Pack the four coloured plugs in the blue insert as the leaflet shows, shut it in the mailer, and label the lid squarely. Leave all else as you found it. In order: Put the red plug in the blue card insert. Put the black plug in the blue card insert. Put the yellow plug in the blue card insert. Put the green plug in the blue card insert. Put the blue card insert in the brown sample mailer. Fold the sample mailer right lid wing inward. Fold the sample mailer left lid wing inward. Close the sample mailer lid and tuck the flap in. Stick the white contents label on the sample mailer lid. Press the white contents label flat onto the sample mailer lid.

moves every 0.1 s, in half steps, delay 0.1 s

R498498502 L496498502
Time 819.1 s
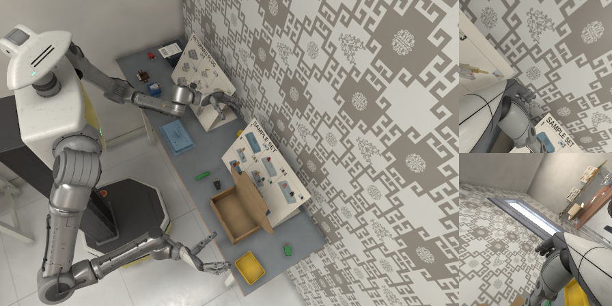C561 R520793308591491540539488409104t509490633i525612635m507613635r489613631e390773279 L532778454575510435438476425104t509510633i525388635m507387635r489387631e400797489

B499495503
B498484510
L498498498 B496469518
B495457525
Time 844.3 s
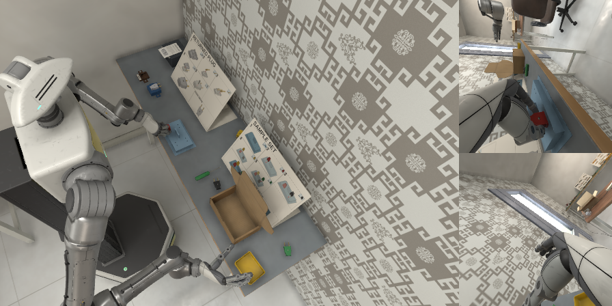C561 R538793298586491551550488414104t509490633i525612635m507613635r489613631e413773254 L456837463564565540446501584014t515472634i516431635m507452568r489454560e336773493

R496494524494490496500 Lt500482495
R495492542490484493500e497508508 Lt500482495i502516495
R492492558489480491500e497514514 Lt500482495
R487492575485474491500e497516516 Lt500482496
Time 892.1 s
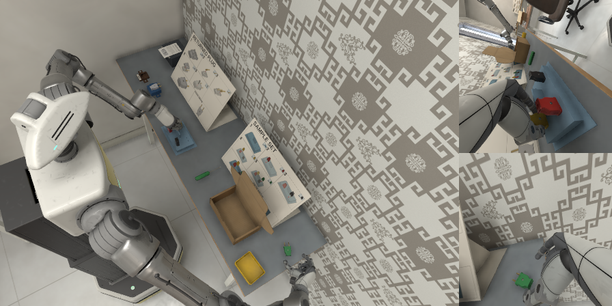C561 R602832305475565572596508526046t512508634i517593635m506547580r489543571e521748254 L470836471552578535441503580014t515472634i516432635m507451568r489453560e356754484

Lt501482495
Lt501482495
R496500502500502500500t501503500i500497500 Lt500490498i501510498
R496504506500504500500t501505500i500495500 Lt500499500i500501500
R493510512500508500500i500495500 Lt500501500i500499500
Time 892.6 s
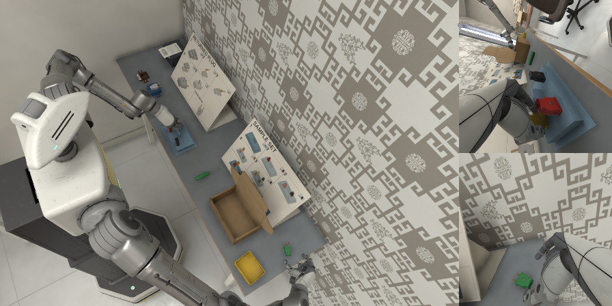C561 R602833305476565572596508525044t512509634i517592635m506547580r489543571e521748254 L470836471552578535441503580014t515472634i516431636m507451568r489453560e356754484

R491518519500512500500t501504500i500495500
R488526523502516500500t501504501i500495500 L498498500t500501500i500499500
R488530527502520500500i500495500 L496490500
R488530525502520500500i499495500 L494480500t499504500i500496500
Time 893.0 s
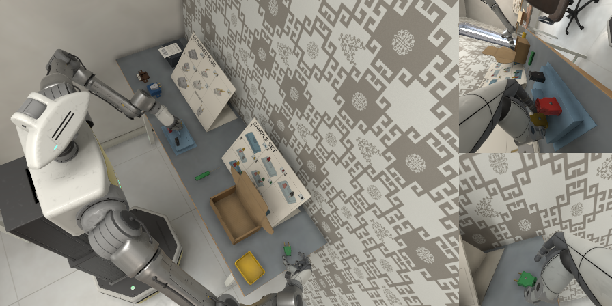C561 R601837309482564574598508516035t513515634i517585635m506547580r489543571e518751252 L470836471552578535441503580017t514474634i516429636m507451568r489453560e356754484

R488524521500518498500t500501500i500495500 L492470497t499507499i500491499m500501505r500502505
R491520517500514498500t500501500i500495500 L484460493t499509499i500488499m500501506
R495512512500510500500t500502500i500495500 L471448488t499510500i500488500m500500506r500501506
R495506508t501503500i500495500 L455444483t498510500i500489500m499500507r500501506
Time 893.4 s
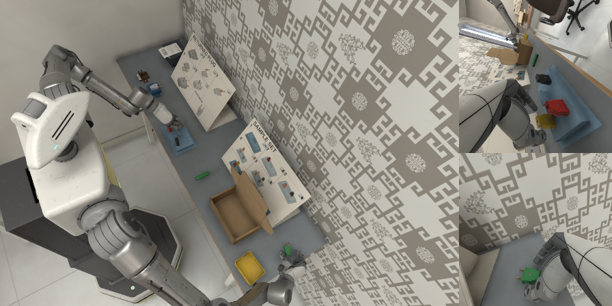C561 R600843314491564576600508505031t513516634i516579635m506547580r489543571e513757250 L468829470552578535441503580030t513482633i516419635m507453573r489455565e353750485

Rt501504500i500495500 L437448481t498511500i500489500r500501505
Rt501505500i500495500 L425456481t499507500m500501505r500501504
R498498500t501505500i500495500 L423470480t500503500
Rt501505500i500495500 L433482485t500499500m500500501
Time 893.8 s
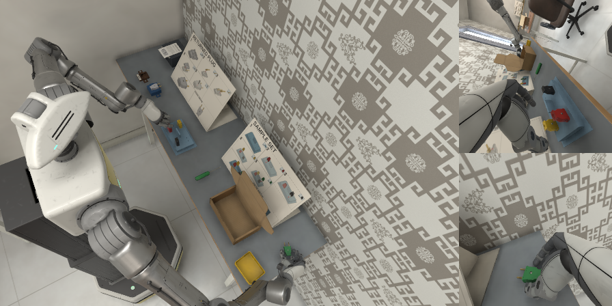C561 R599843314492564576600508504023t514521634i517574636m506547580r489543571e512759251 L455819466552578535441503580047t511493634i516407635m507453580r489456571e342740484

Rt501505500i500495500 L451492490
Rt501505500i500495500 L470496496
Rt501505500i500494500 L486498499
Rt500503499i500496499
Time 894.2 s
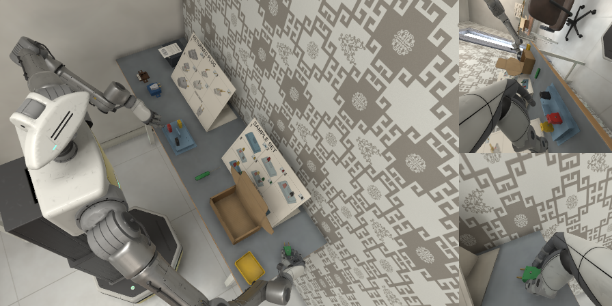C561 R599843314492564576600508504016t514526635i517569636m506547580r489543571e512759251 L446817464552578535441503581046t512492634i516407635m507453580r489456571e332736479

R498498500t501510498i501490497m500500498r500501498
Rt501516496i502485495m500500496r500500497
Rt502519495i503484494r500500497
Rt502520495i503482494m500500497r500500497
Rt502519495m500500497r500500497
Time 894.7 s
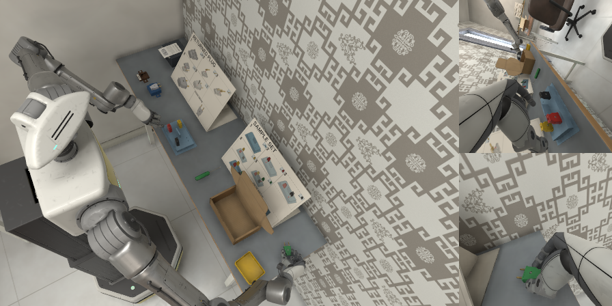C561 R599844314492564576600508504014t515527634i517567636m507547577r489543568e512759251 L446817464552578535441503581046t512492634i516407635m507453580r489456571e332736479

Rt501519495m500500497r500500497
Rt501519495m500500497r500501497
Rt501519495m500500497r500501497
Rt501519495m500500497r500501497
Rt501519495m500500497r500501497
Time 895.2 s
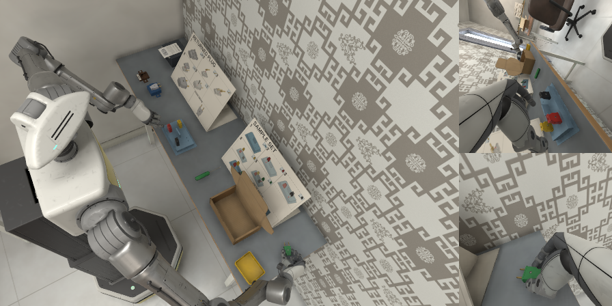C561 R599844314492564576600508504014t515527634i517567636m507548572r489544563e512759251 L446817464552578535441503581046t512492634i516407635m507453580r489456571e332736479

R500498500t501519495m500500497
Rt501518495m500501497r500501499
Rt501518495r500501499
Rt501518495
Rt501518496
Rt501518496
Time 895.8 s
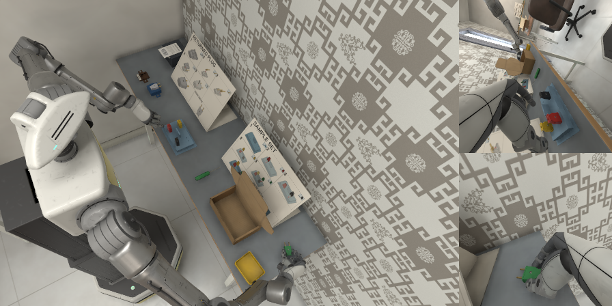C561 R600844314492564576600508504014t515527634i517567636m507549568r489546560e512759251 L446817464552578535441503581046t512492634i516407635m507453580r489456571e332736479

R498492498t501518496 L491500509
R496484498t501519495 L484500521
R488472495500500498500t501519495 L477498534
R475462492498498496500t501519495 L475498540
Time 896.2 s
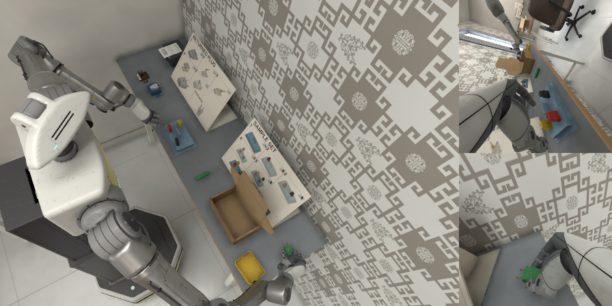C561 R600842314492564576600508504014t515527634i517567636m507549568r489546560e512758250 L445817466552578535441503581046t512492634i516406635m507453580r489456571e331734479

R455452485497492492500t501518495 L475498538
R437444479495488488500t501518495 L480498531
R417444478493484483500t501518495 L487498517
R401444481491480481500t501518495
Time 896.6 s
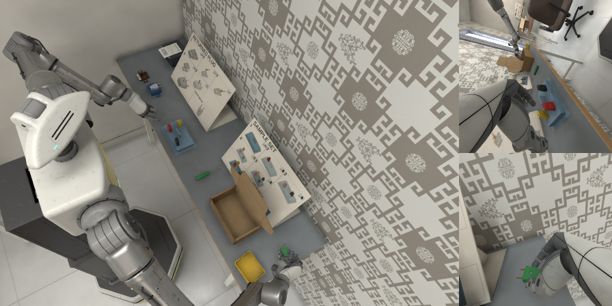C561 R591833311492567574600503508014t515527634i517567636m507549568r489546560e504753238 L440817474552578535441504581046t512492634i516406635m507453580r489456571e329729479

R391448488489476479500t501518495
R386450500488474475500t501518495 L498500500
R385456514488474473500t501518495 L498500500
R386460522486472473500t501518495
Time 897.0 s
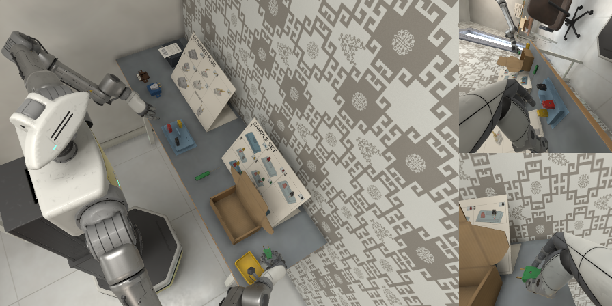C561 R570823308493575566597489523014t515528634i517567636m507549568r489546560e487749223 L439817475552578535441503581046t512492634i516406635m507453580r489456571e329729479

R389464536486470473500t501518496
R396470549486470473500t501518496
R403478565486468471500t501518495
R410484580484468469500t501518495
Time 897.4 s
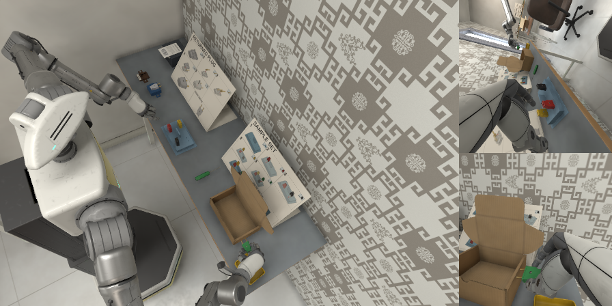C561 R548815315497583556586474544014t515527634i517567636m507549568r489546560e473749217 L439817475552578535441503581046t512492634i516406635m507453580r489456571e329729479

R413488592484468469500t501518495
R419488596484466469500t501518495
R423488599482466469500t501518495e546522529
R426492601482468469500t501518495e561524539
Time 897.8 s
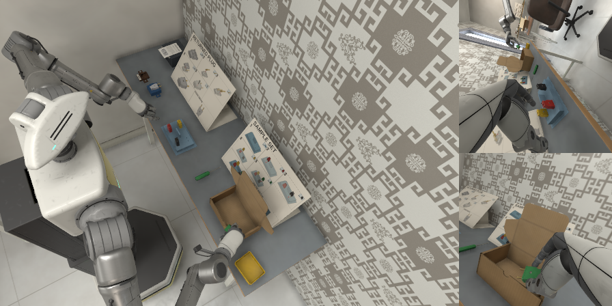C561 R530813333505589545566463566014t515528634i517567636m507549568r489546560e472755219 L439817475552578535441503581046t512492634i516406635m507453580r489456571e329729479

R430494603484468471500t501518495e570532553
R434496605484466471500t501518495
R440500610482466471500t501518495
R442502612482468471500t501518496
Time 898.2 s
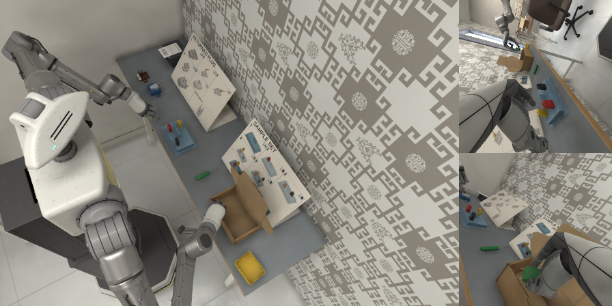C561 R516812354517592536540460583014t515528634i517567636m507549568r489546560e485762230 L440817475552578535441503580046t512492634i516406635m507453580r489456571e329729479

R444502612482468471500t501518496
R444502612482468471500t501518495
R446504610484470471500t501518495e567540633
R448506611484470473500t501518495
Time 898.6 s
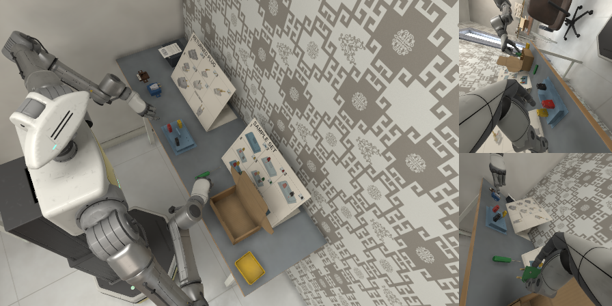C561 R505812378531591529511466594014t515527634i517567636m507549568r489546560e500773253 L440817475552578535441503580046t512492634i516406635m507453580r489456571e329729479

R450508611486472475500t500518495
R454512611488476477500t500518495
R456514611489478479500t500518495e520516640
R458514611489480481500t500518495e516504642
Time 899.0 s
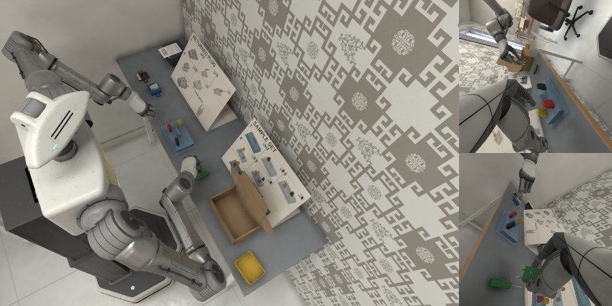C561 R495815401543586526487477596014t515527634i517567636m507549568r489546560e509780283 L439817475552578535441503580046t512492634i516406635m507453580r489456571e329729479

R460516611489480481500t500518495
R460516609489480481500t500518495
R460516609489480481500t500518495
R462518604489480483500t500518495e487482623
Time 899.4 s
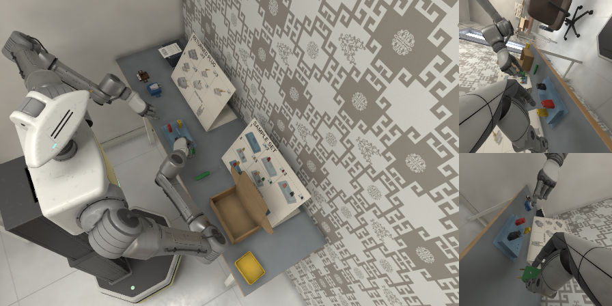C561 R487818426552581526470488595014t515527634i517567636m507549568r489546560e510781312 L439817475552578535441503580046t512492634i516406635m507453580r489456571e329729479

R468524588491484485500t500518495e484482603
R475528568495488490500t500518495e478488577
R483530543498492494500t500518495
R492530522500494498500t500518495
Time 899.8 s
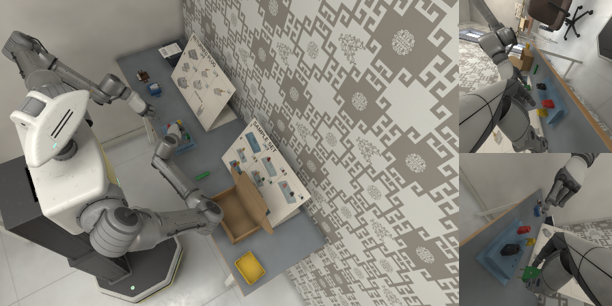C561 R481823445558577527459500591014t515527634i517567636m507549568r489546560e506778334 L439817475552578535441503580046t512492634i516406635m507453580r489456571e329729479

R498526506t500518495
R500518498t500518495
R498508496500500500500t500518495
Rt500518495
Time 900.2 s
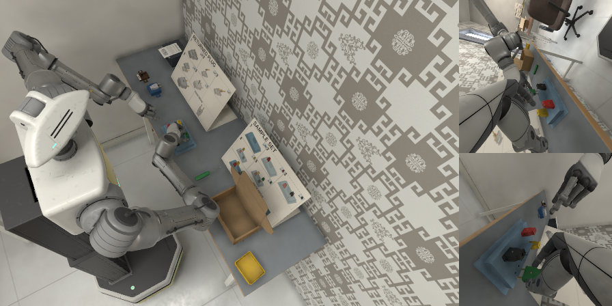C561 R480829449558576528456500590014t515527634i517567636m507549568r489546560e503779336 L439817475552578535441503581046t512492634i516406635m507453580r489456571e329729479

Rt500518495
R500498498t500518495
Rt500518495
Rt500518495
R500498496t500518495 L500498496
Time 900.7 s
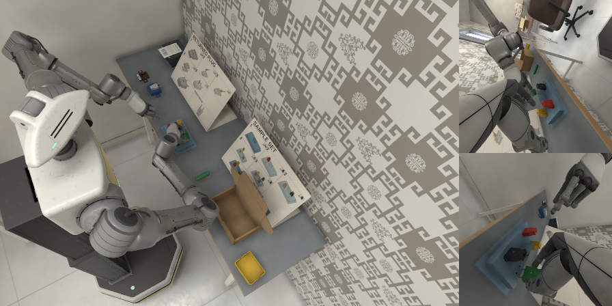C561 R480829449558576528456501590014t515527634i517567636m507549568r489546560e503779337 L439817475552578535441503581046t512492634i516406635m507453580r489456571e329729479

Rt500518495 L500498494
R500498496t500518495
Rt500518495
Rt500518495
Rt500518495
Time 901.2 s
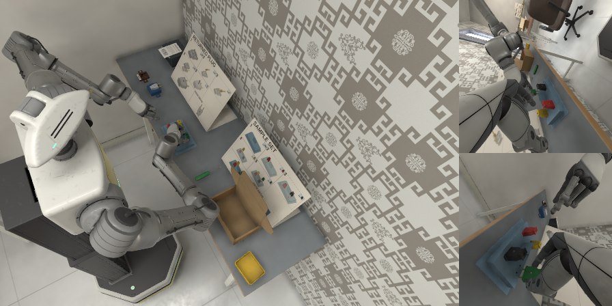C561 R480829448558576528456501590014t515527634i517567636m507549568r489546560e503779336 L440817474552578535441503581046t512492634i516406635m507453580r489456571e329729479

R498498498t500518495
R494500502502502500500t500518495
R492502503502504500500t500518495
R492502505500506500500t500518495
R494502504t500518495
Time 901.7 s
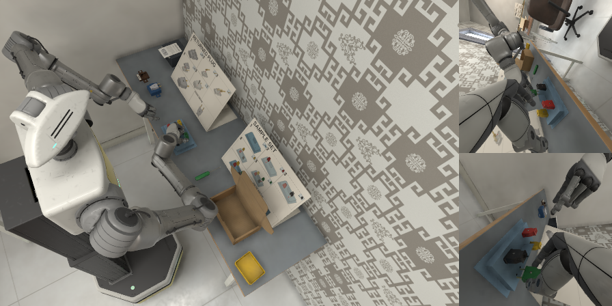C561 R479830449559576527458500591014t515527634i517567636m507549568r489546560e502780337 L440817474552578535441503581046t512492634i516406635m507453580r489456571e329729479

R498502504502502500500t499518495
R502504504t499518495
R506504504t499518495
R506504504t499518495
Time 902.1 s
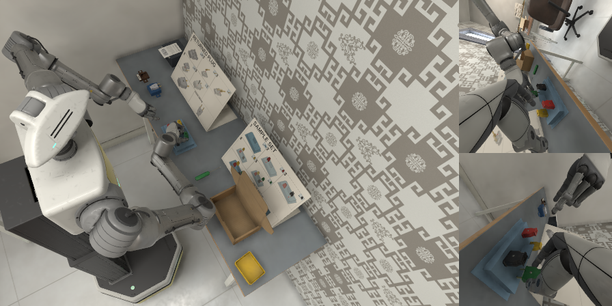C561 R479831451559576527460500591014t515527634i517567636m507549568r489546560e500781338 L440817474552578535441503581046t512492634i516406635m507453580r489456571e329729479

R504502504t499518495
R504502504t499518495
R504502502t499518495
R502502500t499518495
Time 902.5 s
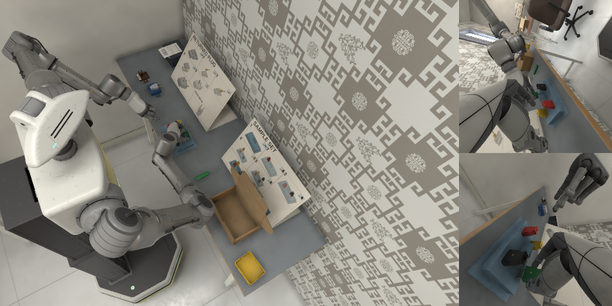C561 R480832452559576527460500591014t515527634i517567636m507549568r489546560e499781339 L440817475552578535441503581046t512492634i516406635m507453580r489456571e329729479

R502504500t499518495
R500508498t499518495
R500510498t499518495
R498510498t499518495
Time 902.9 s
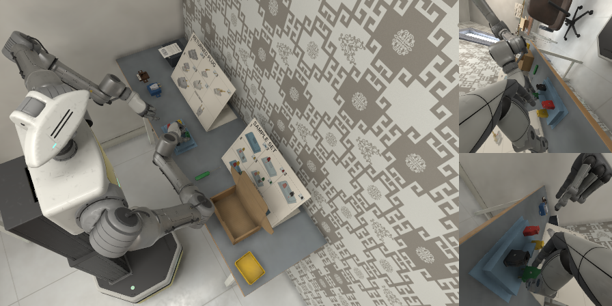C561 R480834453559576527460500591014t515527634i517567636m507549568r489546560e499781339 L440817474552578535441503581046t512492634i516406635m507453580r489456571e329729479

R498508498t499518495
R500510498t499518495
R500510498t499518495
R498506498t499518495
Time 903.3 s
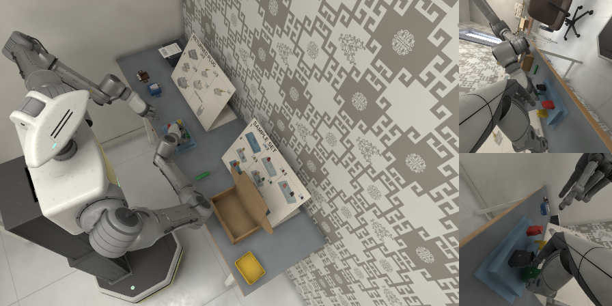C561 R480836453559576526460500591014t515527634i517567636m507549568r489546560e497782339 L440817474552578535441503581046t512492634i516406635m507453580r489456571e329729479

R498502496t499518495
Rt499518496
Rt499519495
R500498498t499519495
Rt499519495
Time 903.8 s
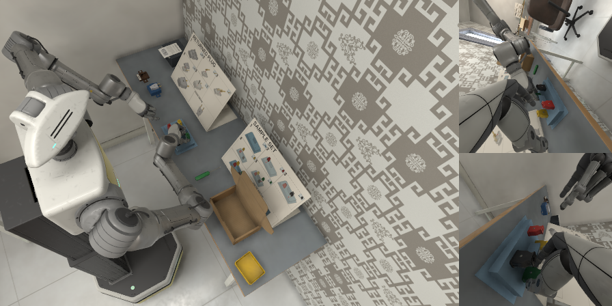C561 R480836453559576527460499591015t515527634i517567636m507549568r489546560e497782339 L440817474552578535441503581046t512492634i516406635m507453580r489456571e329729479

Rt499519495
Rt499519495
Rt499519495
Rt499510498i502490497
R498500498t500501500i500499500
R498502498t500499500i500501500
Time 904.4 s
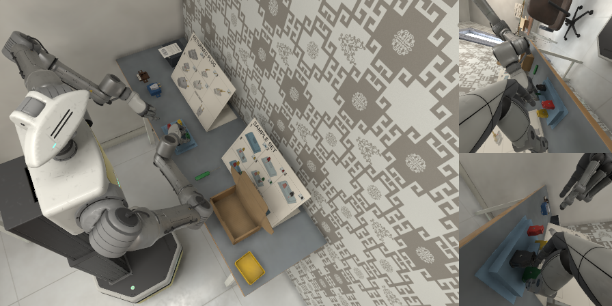C561 R480836453559576527460499591015t515527634i517567636m507549568r489546560e497782339 L440817474552578535441503581046t512492634i516406635m507453580r489456571e329729479

hold
R498498498t500500499i500501500
R498492496t500499500i500501500
R496482496t500496500i500504500
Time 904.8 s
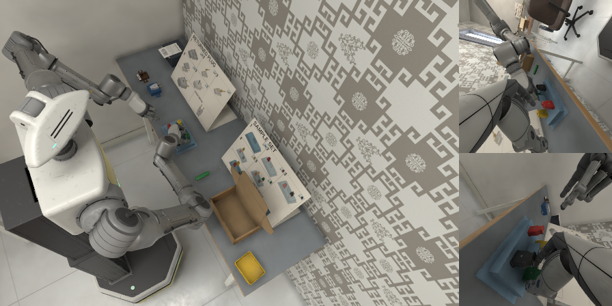C561 R480837453559576527460499591018t514525634i517569636m507549568r489546560e497782339 L440817474552578535441503581046t512492634i516406635m507453580r489456571e329729479

R492468493t499493500i500511499m500498504r500498505
R491456489t499492500i500513500m500499504r500497507
R487444481t499491500i500513500m500499509r500498508
R489438465t499491500i500511500r500499506
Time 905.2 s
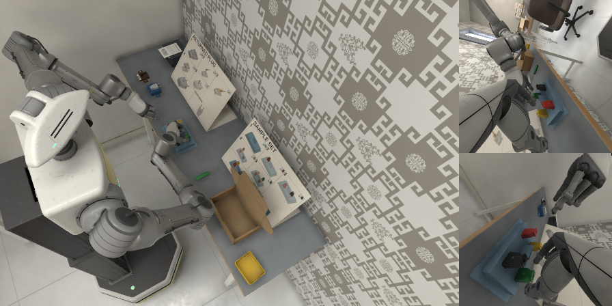C561 R479830451559576527459499591030t513517634i517581636m507547572r489544566e499781338 L440817475552578535441503581046t512492634i516406635m507453580r489456571e329729479

R492434447t498490500i499510500m500500506r500500504e534486476
R501442436i500508500m500500504e539486467
R509454432t500497500r500500501
R512466441
